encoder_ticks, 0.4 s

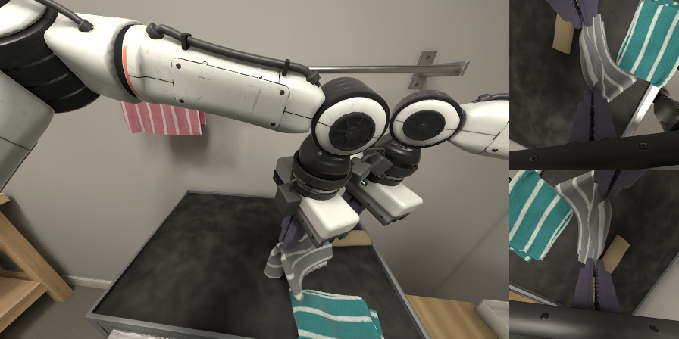R joints 112 33 -94 102 105 -80 -58, 469 -73 1106, 16 20 -97, 78 57 25, 4. L joints 130 10 -105 101 116 -84 30, 398 21 1116, 20 14 -97, -79 -57 -24, 3. Torso joints 402. Base. Head 15 28. Camera 158 24 1400, 85 23 -47, 26 -97 0
3325,2427,977,3207,3246,1136,1390,4,3528,2159,849,3201,3365,1092,2384,3,402,0,0,2048,2219,2366

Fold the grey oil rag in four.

3301,2333,1001,3115,3289,1078,1228,4,3540,2196,842,3229,3439,1089,2536,4,402,0,0,2048,2219,2366
